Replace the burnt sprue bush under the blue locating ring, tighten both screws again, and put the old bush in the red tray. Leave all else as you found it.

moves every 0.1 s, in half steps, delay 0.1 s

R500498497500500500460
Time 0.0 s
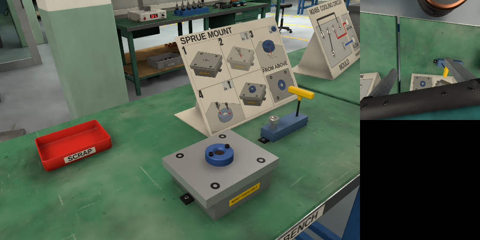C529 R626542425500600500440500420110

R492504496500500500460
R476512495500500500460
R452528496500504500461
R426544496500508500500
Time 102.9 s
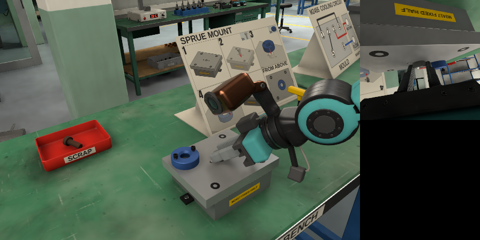C529 R518587367431560541449500414045

hold
hold
R505488498
R511474494
R508450486
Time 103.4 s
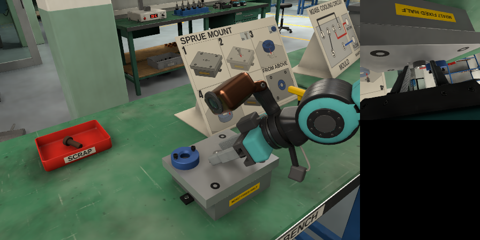C529 R518586367431560541449500414046

R497428477500498500500
R476424471501496503500
R451434471501496503534
R444456478
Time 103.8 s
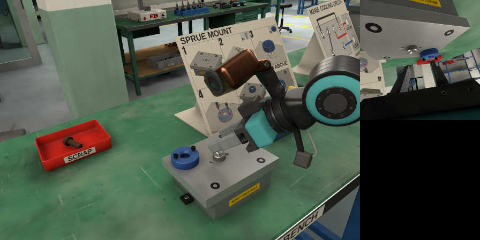C529 R517575363430559540450500413046

R450470483
R469482490502498501500
hold
hold
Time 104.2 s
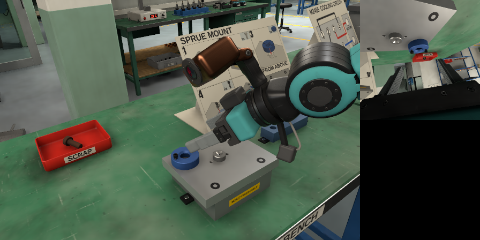C529 R509571361430559540451500413080

R501496498
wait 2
R490516506
R478538514
R463564522
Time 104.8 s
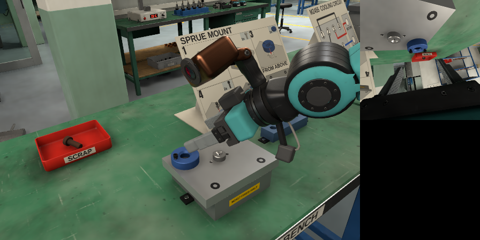C529 R508571361429559540451500413080

R457574524
R463566522
R472548516
R485528508499500502500
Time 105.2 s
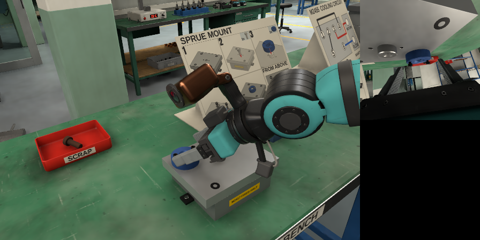C529 R501583365429559540451500413080

hold
R499504502
hold
hold
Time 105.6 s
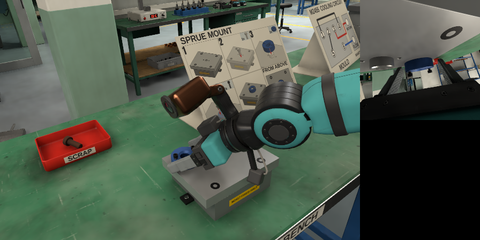C529 R499587366429558539451500413080

R501498498500500500460
R501498498500500500460
R501498498500500500460
R503496499500500500490
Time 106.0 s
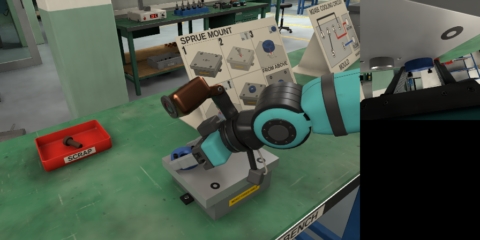C529 R499587366429559539451500413059

R503496499500500500490
R503496499500500500490
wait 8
R503476499500498500500
R509460500
R537450502
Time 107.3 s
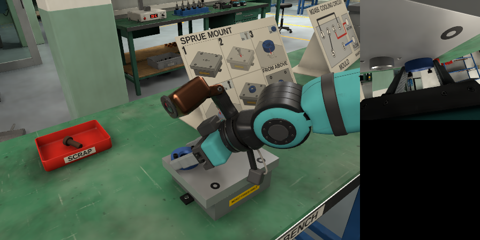C529 R499586366429559539452500413059

R570458503
R594472504
R598486504
R574504504
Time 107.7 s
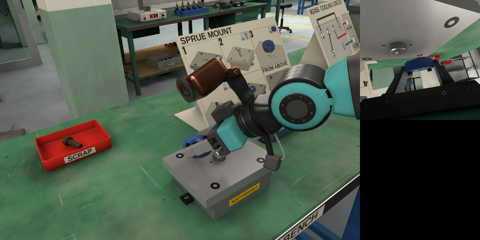C529 R510579367429559538452500412059

R546518503500502500500
R520518501
hold
hold
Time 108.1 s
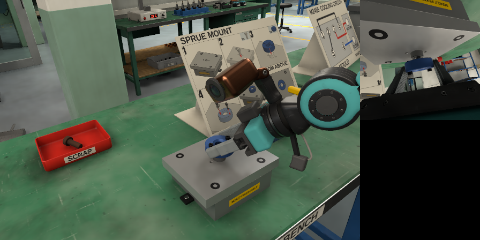C529 R518582367429559539452499412059

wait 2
R503498499
R505500498
R505504498
R504508497
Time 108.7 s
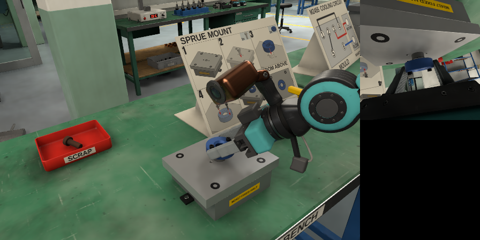C529 R518582367429559539452500412059

R503510499
R501512498
R503510499
R503516499
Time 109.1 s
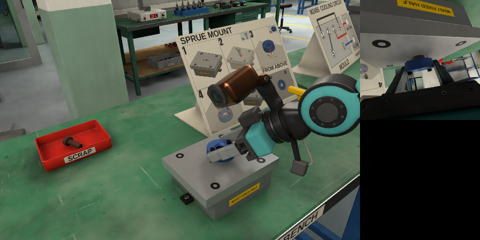C529 R518584367429558539452500413059

R501518498
R503496499500500500500
R503496499
hold
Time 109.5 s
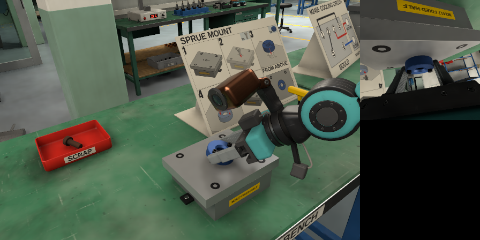C529 R518585367429558539452500413059

hold
hold
hold
R503494499499500497500
R500492500495500488500
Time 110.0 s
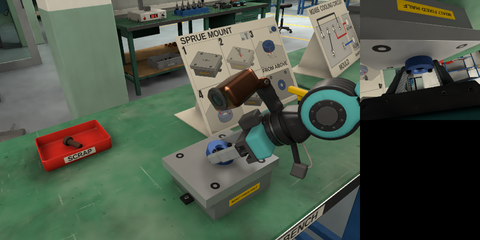C529 R518585367429558539452500412059

R499490502490500479500
R499490502486500473500
R499490502484500473500
R500492500487500479500
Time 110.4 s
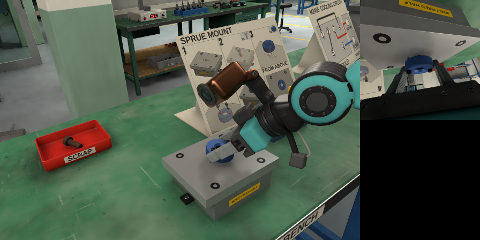C529 R518584367438570534452500412059

R501492498493500486500
hold
hold
hold
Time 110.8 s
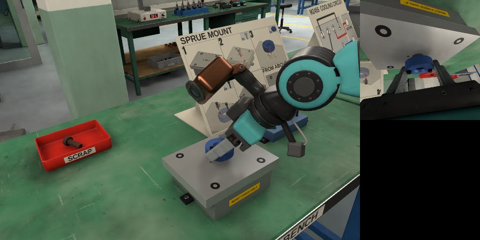C529 R518584367442575532452500412059

R502496501
R502500501
R502506501
R503510499
R503510499
R503510499
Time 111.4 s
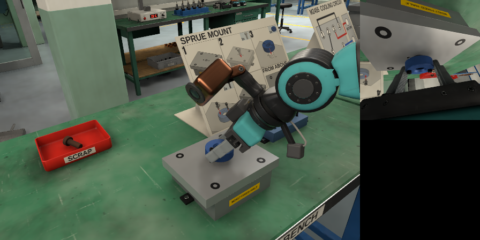C529 R518585368442575532452500412059

R503510499
R503506499
hold
hold
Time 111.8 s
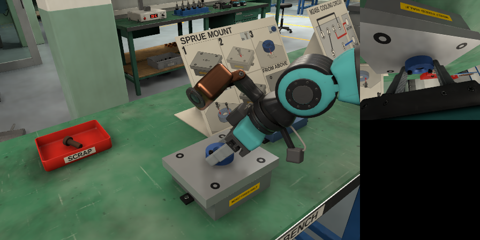C529 R518587367442575532451500413059

hold
R502500501500500500521
hold
hold
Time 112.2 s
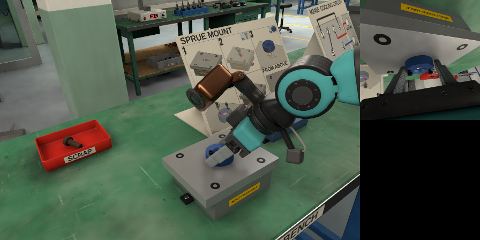C529 R518587368442575532451500413080

R501498498
R503486497
R508468495
R518444498
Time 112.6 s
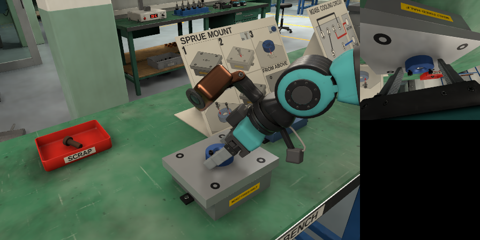C529 R518586367442575532451500413080

R533418504498504499500
R553418524496508494500
R576436553493514489500
R591464578489520482466
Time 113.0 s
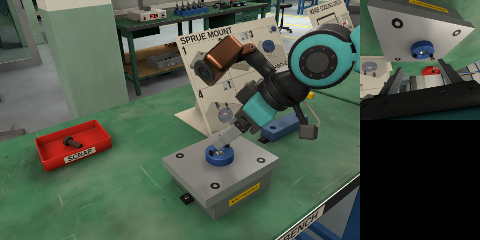C529 R526573371445577533448500414080

R599484592487522475500
R603490595483524471500
R604494593480524468500
R606494593476524467500
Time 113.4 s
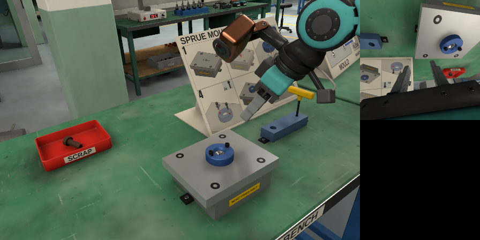C529 R543571386462587531438500422046

R605494592473522467500
R603494593472522469500
R603494592471522470500
R604492591472522472500
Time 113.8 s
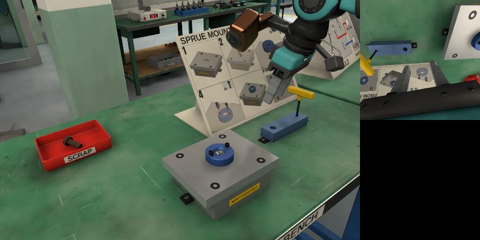C529 R558570400479595521429500429046

R603492592471522474500
R599492587475522477500
R591492581478520481500
R576494567483516486500
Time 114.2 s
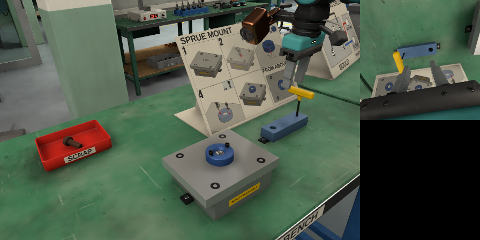C529 R576569417496600505420500440046

R556494551489512492500
R534496531494508495500
R517496515
hold
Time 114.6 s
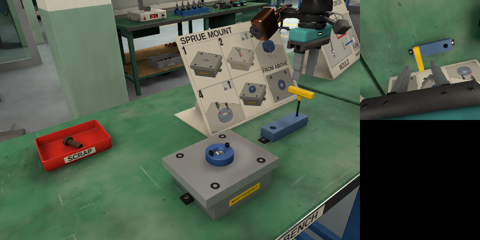C529 R584569424499600500417499445046

hold
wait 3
R501498496
R499498494
hold
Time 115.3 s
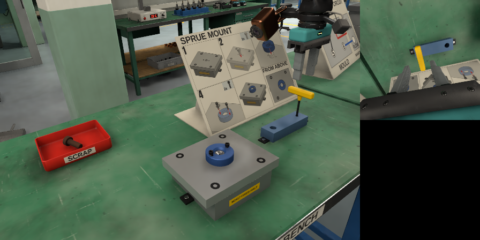C529 R584569424500600500417500445046

hold
R499498497
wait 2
R499514497
R499532497
